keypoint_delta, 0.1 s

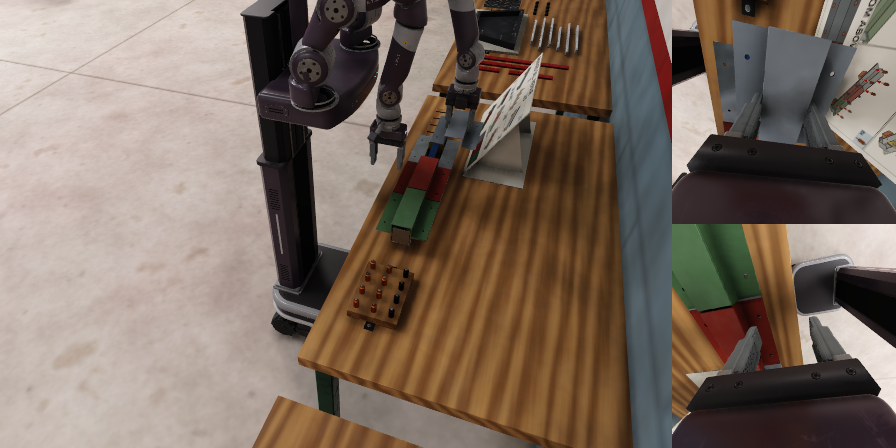R 128 833 1159, 1 100 0, -94 1 35, 68. L 366 818 1331, 0 100 1, 93 0 -36, 57. Base. Camera 1855, -2 68 73, 100 2 0

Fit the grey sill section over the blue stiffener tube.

R500500500500500501500500501 L493513491491501503510501495
